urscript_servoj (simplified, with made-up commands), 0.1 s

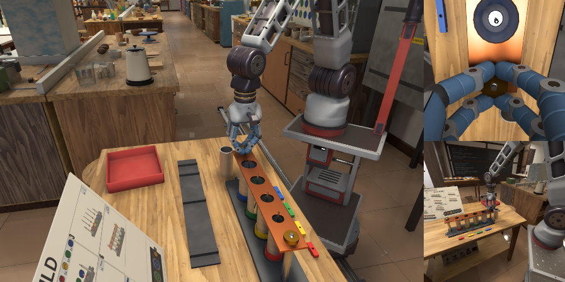R joints 16 18 120 0 42 26, 698 -125 149, 0 0 -100, 75 -67 0, 0, tips 19 -6 146, 18 7 146, -18 5 146, -18 -8 146. Torso joints 445. Base. Camera 1343 219 572, -71 -51 -48, -57 82 -2
servoj([0.2814, 0.3179, 2.0980, 0.0021, 0.7277, 0.4452])
rq_move(255)
set_thumb([0.019, -0.006, 0.146])
set_index([0.018, 0.007, 0.146])
set_middle([-0.018, 0.005, 0.146])
set_ring([-0.018, -0.008, 0.146])
set_torso([0.445])
set_base([0.000, 0.000, 0.0000])

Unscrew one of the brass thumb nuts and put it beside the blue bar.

servoj([0.2780, 0.3147, 2.0995, -0.0002, 0.7296, -0.0644])
set_thumb([0.018, 0.002, 0.142])
set_index([0.018, -0.006, 0.140])
set_middle([-0.018, -0.009, 0.140])
set_ring([-0.018, 0.006, 0.140])
set_base([0.000, 0.000, 0.0001])
